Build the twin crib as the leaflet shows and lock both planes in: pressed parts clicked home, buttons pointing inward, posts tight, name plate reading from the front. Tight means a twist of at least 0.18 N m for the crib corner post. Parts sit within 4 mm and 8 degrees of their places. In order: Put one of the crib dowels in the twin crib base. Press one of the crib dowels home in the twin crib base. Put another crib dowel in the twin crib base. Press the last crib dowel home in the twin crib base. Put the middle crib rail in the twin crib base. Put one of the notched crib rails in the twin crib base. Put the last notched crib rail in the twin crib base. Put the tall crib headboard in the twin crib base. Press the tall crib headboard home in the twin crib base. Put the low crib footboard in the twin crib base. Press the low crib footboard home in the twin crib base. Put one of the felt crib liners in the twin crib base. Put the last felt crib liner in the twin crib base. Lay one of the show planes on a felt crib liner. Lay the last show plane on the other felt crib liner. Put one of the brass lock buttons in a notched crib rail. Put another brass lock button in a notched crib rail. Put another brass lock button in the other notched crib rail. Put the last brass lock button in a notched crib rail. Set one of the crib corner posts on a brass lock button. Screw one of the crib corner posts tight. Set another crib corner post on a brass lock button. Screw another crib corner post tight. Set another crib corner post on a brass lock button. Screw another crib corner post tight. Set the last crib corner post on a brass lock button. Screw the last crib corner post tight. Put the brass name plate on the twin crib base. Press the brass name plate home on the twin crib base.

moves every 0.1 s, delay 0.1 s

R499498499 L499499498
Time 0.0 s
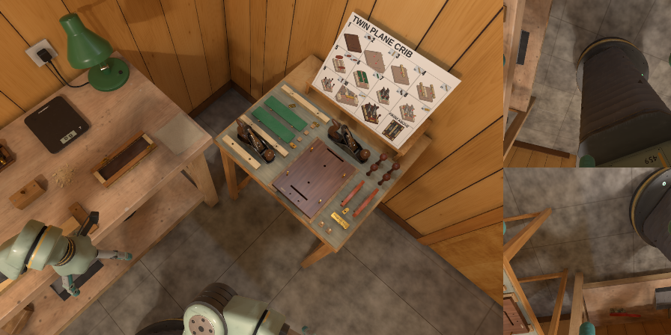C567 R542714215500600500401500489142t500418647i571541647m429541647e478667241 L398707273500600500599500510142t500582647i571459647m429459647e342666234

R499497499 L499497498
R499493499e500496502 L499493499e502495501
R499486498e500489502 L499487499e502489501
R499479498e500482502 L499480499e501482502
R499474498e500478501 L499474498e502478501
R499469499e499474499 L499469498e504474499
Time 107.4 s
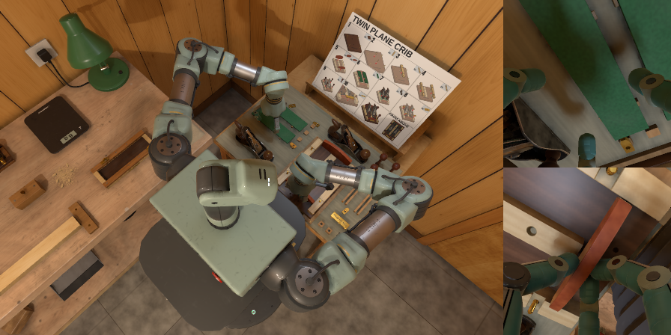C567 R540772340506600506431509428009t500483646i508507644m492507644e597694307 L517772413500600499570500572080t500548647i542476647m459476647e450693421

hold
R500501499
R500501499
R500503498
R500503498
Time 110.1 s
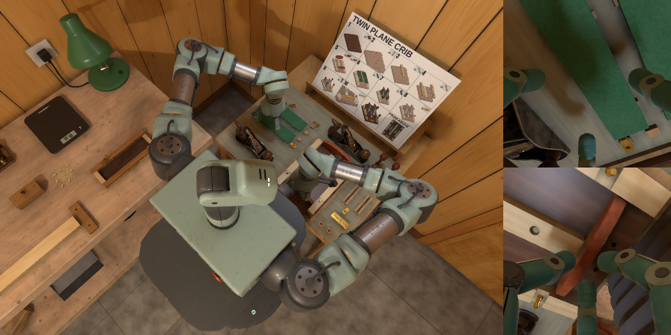C567 R541769341500600500430500429022t500481647i516510646m484509647e599693305 L517772413500600499570500572080t500548647i542476647m459476647e450693421

Rt500505500i495497500m505497500
Rt500505500i495497500m505497500
Rt500505500m505497500
Rt500505500i495497500m506497500
Rt500505500i495497499m505497499
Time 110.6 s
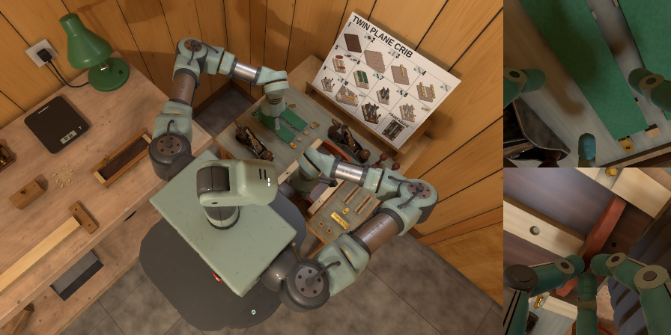C567 R541769341500600500430500429006t500489647i510506647m491505647e599693305 L517772413500600499570500572080t500548647i542476647m459476647e450693421

Rt500505500i495497499
Rt500502499i497498498m504497498
R500501499t500504498i494496497m507496497
R500504499
R500507499t500505498m507496496
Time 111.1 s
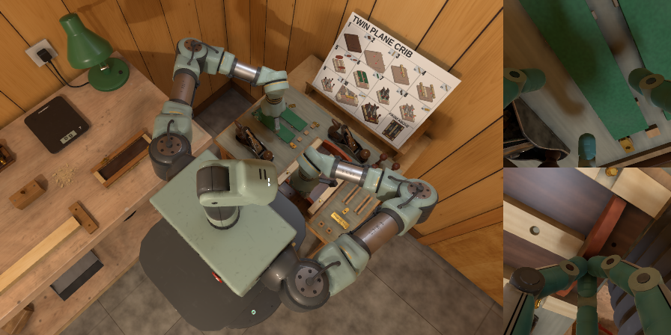C567 R541769341500600500430500429000t500492647i507504647m494504648e599693305 L517772413500600499570500572080t500548647i542476647m459476647e450693421

R499506498m507496496
R500507498
R501508498
hold
Rt500504497m506497497
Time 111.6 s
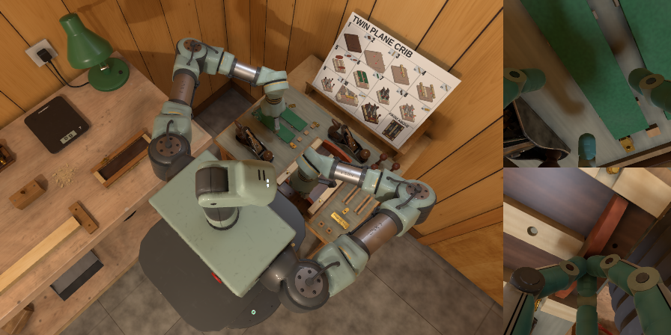C567 R541771341500600501430500429000t500492647i507503647m495503647e599694305 L517772413500600500570500572080t500548647i542476647m459476647e450693421

hold
Rm506498497
Rt500504498
hold
R501495498t500501499i498500499m503500499 L500504499
R501474499t500488501i510506501m490507501 L500515500
R509456499t500479500i522513501m477515501 L499523500
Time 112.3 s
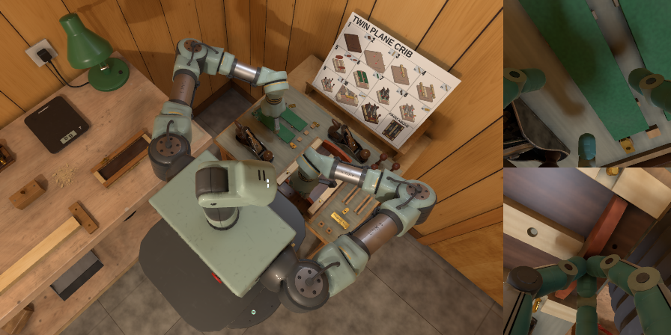C567 R541770341500600500430500429000t500491647i507503647m494503647e599694305 L517773413500600500570500572080t500548647i542476647m459476647e451693421

R525448500t500473500i525515500m473516500 L499526499
R544458500t500479499 L499520499
R560471500m489506499 L500511498501500500500
R570483501t500496500
R574491502 L500499498
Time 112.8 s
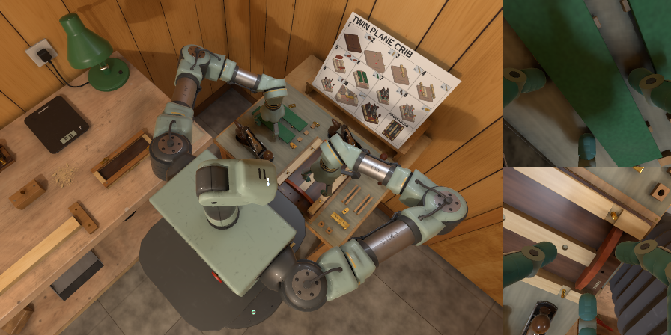C567 R558752342500600500430500429059t500462646i532518647m468519647e606680295 L517782414500600500570500572080t500548647i542476647m459476647e452698420

R574495503m500499500
R573498503m500499500e509489471
R573498502e506494479
R573499502e504495484
R573498502e503501489
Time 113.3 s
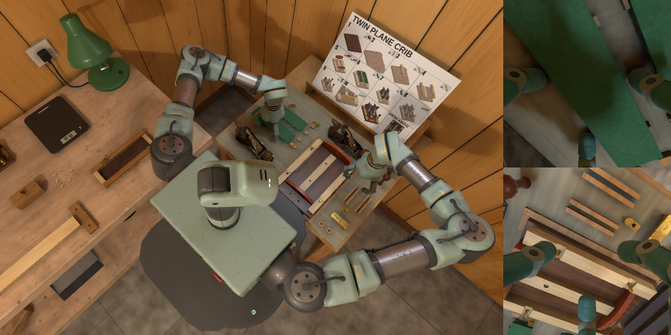C567 R592750344499600500430500429060t500462647i533519647m467519647e612674279 L517782413500600500570500572080t500548647i542476647m459476647e452699420

R571499502e501502496
R563499502e499502504
R550499501e498501506
R532499501e498502506
R515497500e499502506
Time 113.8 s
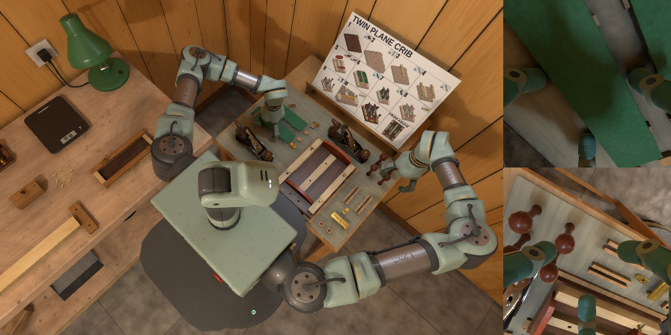C567 R622751345499600500430499429060t500462647i533519647m467519647e613675276 L517783413500600500570500572080t500548647i542476647m459476647e451699420

hold
hold
hold
hold
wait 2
R498499500
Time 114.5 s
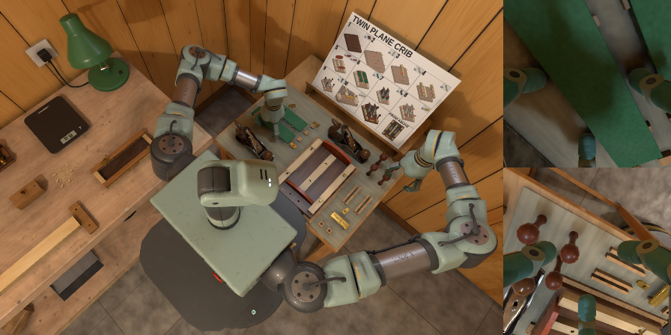C567 R624751345500600500430500429060t500462647i533519647m467519647e613675276 L517782413500600500570500572080t500548647i542476647m459476647e452699420

hold
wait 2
Lt500496500i496502500m504502500
Lt500495500i496503500
Lt500495500i496503500m504503500
Lt500495500i496503500m504503500
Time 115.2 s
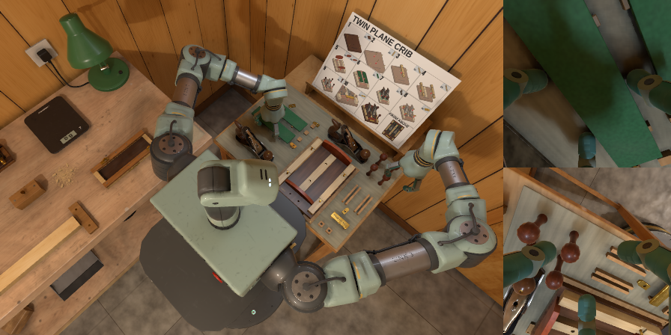C567 R624751345500600500430500429060t500462647i533519647m467519647e613675277 L517782413500600500570500572074t500545647i539477647m461478647e452698420

Lt500495500i496502500m504503500
Lt500499500i499501500m501501500
Lt500496499i495503499m505503499
Lt500492498i491506498m510506498
L499497499t500490498i489507497m512507497
L500488499i491506498m510507498
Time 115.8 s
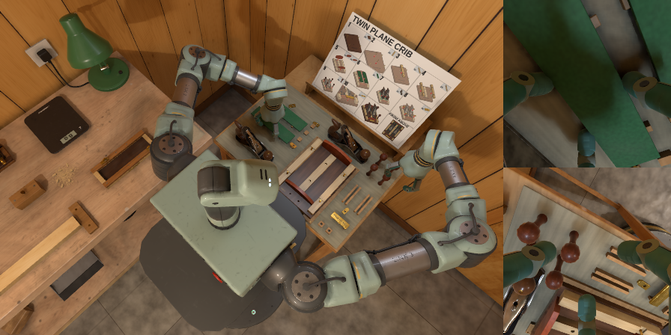C567 R624751345500600500430500429060t500462647i533519647m467519647e613675277 L517782413500600500570500572065t500542647i534480646m466479646e452698420

L501476497500498500500t500488498i492506499m509509498
R499498499 L507461490500494500500i495505499
L514452481500487500500m507510498
L525453469500479500500
L533462459500471500500t500490498i496506499m506511498
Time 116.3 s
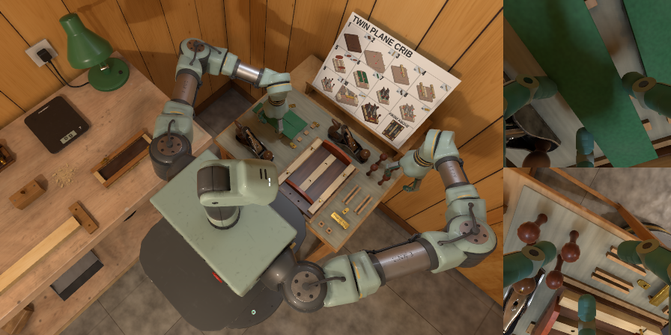C567 R624751345500600500430500429060t500462647i533519647m467519647e613675277 L521768409500600500562500579061t500542647i531481646m468479646e452693421

L539474451500466500500
L541482448501464500500i497506499m506510498
L542490447500463500500
L542494447500462500500
L542498446500461500500t500489498i498507499m506511498
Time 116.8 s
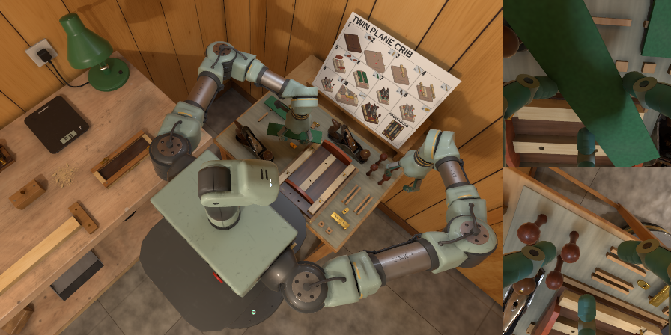C567 R624751345500600500430500429060t500462647i533519647m467519647e613675277 L539759387500600501512499599062t500542647i530481646m467480646e473692417

L542499446501461500500
L542501446501461500500
L542503447500462499500
L540507449500463499500
L536511454500466499500
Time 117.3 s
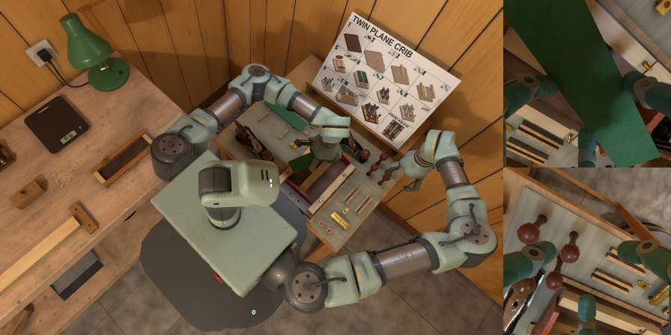C567 R624751345500600500430500429060t500462647i533519647m467519647e613675277 L557759365499600501458498591062t500543647i531482646m467481647e499700403

L526516466500475500500
L515519479500485500500i499507499m506510497
L505514492
L500506498500498499500
hold
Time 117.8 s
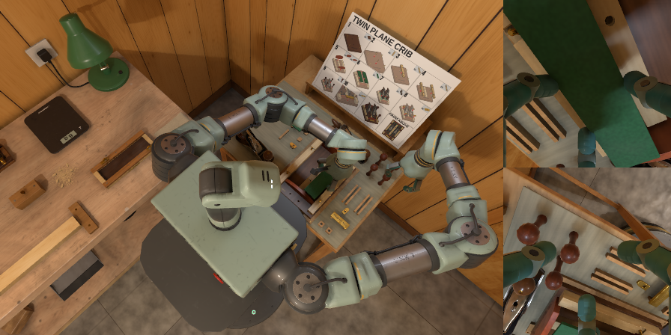C567 R624751345500600500430500429060t500462647i533519647m467519647e613675277 L569767351498600501428498570062t500543647i531482646m468481646e511708389

hold
hold
L501501500500499500500
L502503501500498500500
L502506501
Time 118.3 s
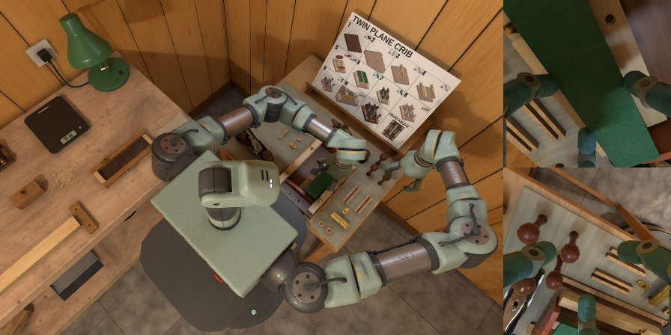C567 R624751345500600500430500429060t500462647i533519647m467519647e613675277 L569767351498600501428498569062t500543647i531483646m468481646e511709389

L501506501
L500507501500499500500
L499506501e501501499
L499507500e500499500
L499506500e501498500
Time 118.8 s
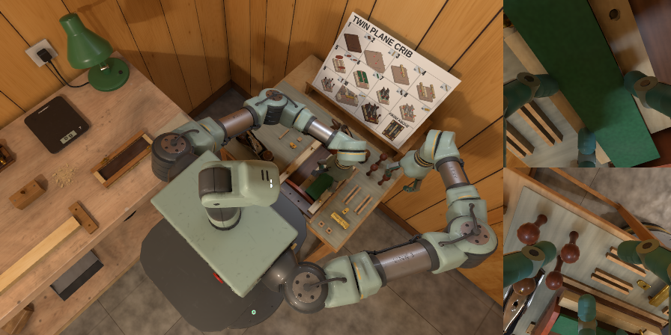C567 R624751345500600500430500429060t500462647i533519647m467519647e613675277 L570771351498600501427498568062t500543647i531483646m468481646e511710388

Le501499499
hold
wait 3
L498499501
hold
hold
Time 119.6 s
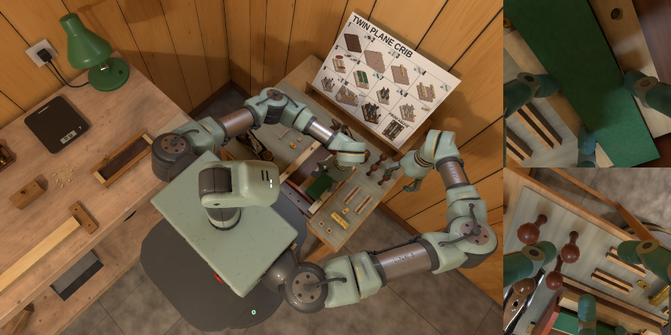C567 R624751345500600500430500429060t500462647i533519647m467519647e613675277 L570772351498600501427498568062t500543647i531483646m468481646e512710388

hold
Lt500490498i499504499m504506498
Lt500497500i500502500m501502500
Lt500501500i501500500m499500500
Lt500502500i502499500m498500500
Lt500503500i503498500m497499500
Lt500504500i504498500m496498500
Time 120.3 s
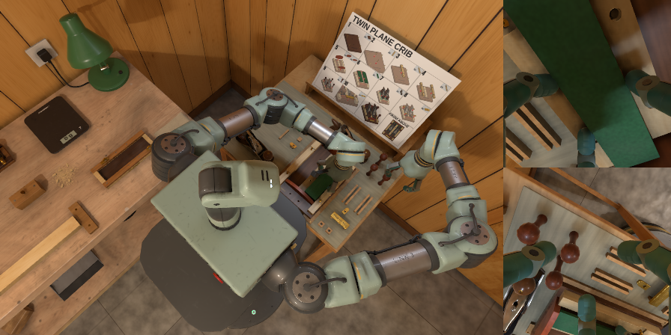C567 R624751345500600500430500429060t500462647i533519647m467519647e613675277 L570772352498600501427498568065t500545647i532482646m467480646e511710388

Lt500504499i507496500m493497500
Lt500501499i506496500
Lt500498499
Lt500498500
Lm496498501
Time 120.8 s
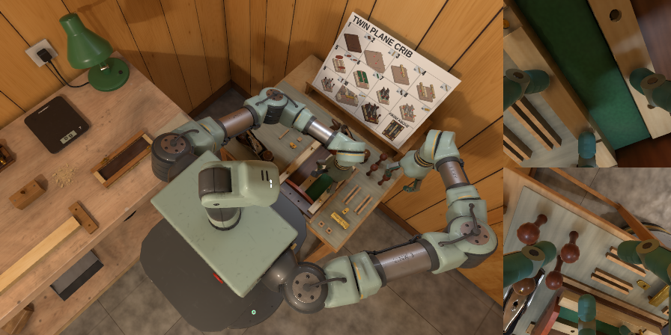C567 R624751345500600500430500429060t500462647i533519647m467519647e613675277 L570772351498600501427498568076t500549646i539478646m462478646e511710388

hold
Lm495498501
hold
L499497501m495497500
L499488501m494497500
L499479502500502500500
L496478507500512500500
L491484513500524500500m501501500
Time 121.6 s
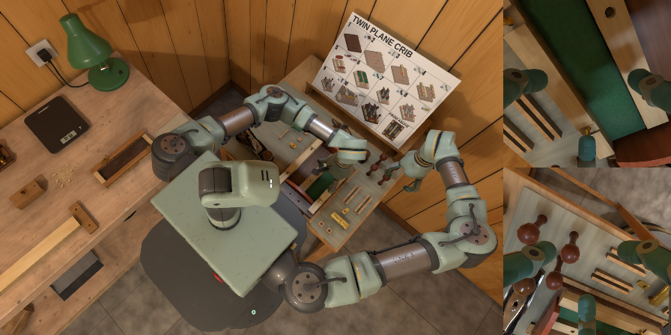C567 R624751345500600500430500429060t500462647i533519647m467519647e613675277 L570769352498600501427498568079t500547646i540477646m457475647e512707389

L488490521500537500500m503501500
L486494527499546500500m503502500
L485495530499551500500m502501500
L484497531500553500500
L485497530500554500500
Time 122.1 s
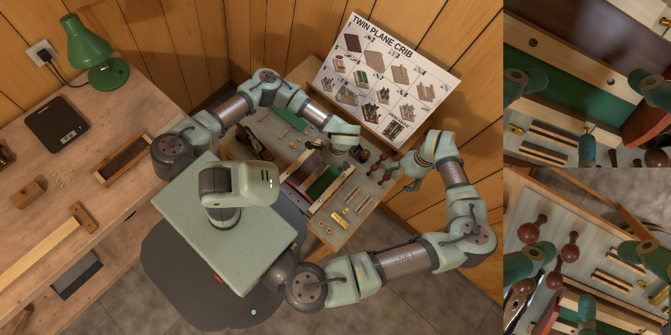C567 R624751345500600500430500429060t500462647i533519647m467519647e613675277 L565765363499600501484499599078t500547646i540477646m459476647e506699397

L485497530500553500500
L485497530500553500500
L485498530500553500500
L485498531500553500500
L485498531500553500500
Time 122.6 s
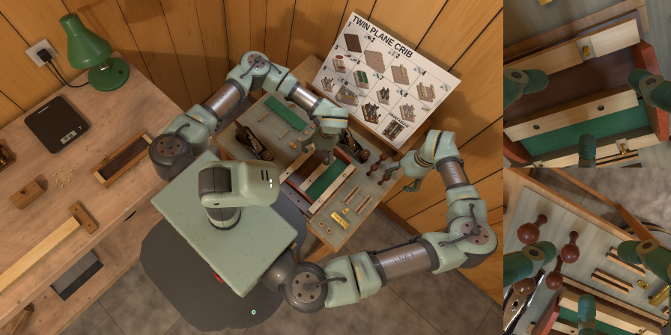C567 R624751345500600500430500429060t500462647i533519647m467519647e613675277 L559764377500600501564499577078t500547646i540477646m459476647e498690406

L484499531500553500500
L485499530500553500500
L485499530500553500500
L485498530500554500500
L485499531500554500500
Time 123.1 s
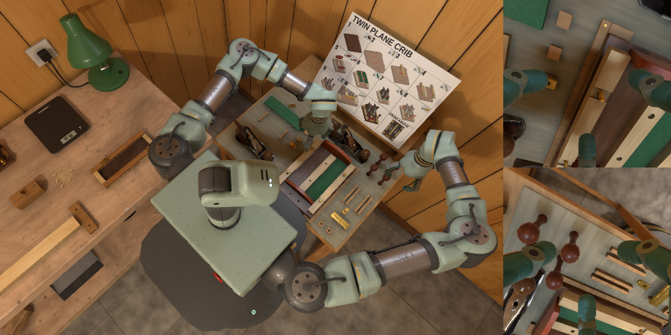C567 R624751345500600500430500429060t500462647i533519647m467519647e613675277 L553764391501600500600499504078t500547646i540477646m459476647e489684412

L485499531500553500500
L485499530500553500500
L485499530500553500500
L486499530500554500500
L485500530501553500500
